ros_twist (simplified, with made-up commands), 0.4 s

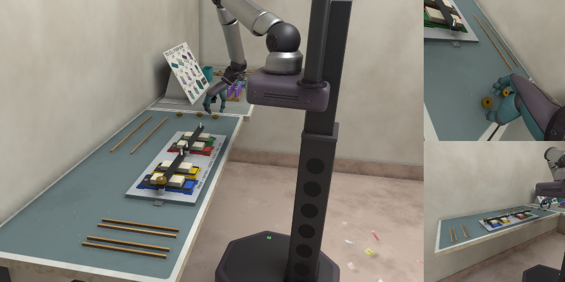R 391 -271 40, 0 0 -100, 80 60 0, 41, tips 15 19 125, 24 74 125, 7 75 126, -10 40 66, -22 39 60. Base. Camera -136 1280 573, 30 -87 -39, -94 -33 1

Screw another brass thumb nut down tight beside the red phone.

twist: {linear: {x: -0.004, y: 0.003, z: -0.039}, angular: {x: 0.00, y: 0.00, z: 0.02}}
gripper: {position: 0.041}
thumb: {thumb_x: 0.000, thumb_y: 0.000, thumb_z: 0.000}
index: {index_x: 0.000, index_y: 0.000, index_z: 0.000}
middle: {middle_x: 0.000, middle_y: 0.000, middle_z: 0.000}
ring: {ring_x: 0.000, ring_y: 0.000, ring_z: 0.000}
little: {little_x: 0.000, little_y: 0.000, little_z: 0.000}
cmd_vel: {linear: {x: 0.000, y: 0.000}, angular: {z: 0.000}}
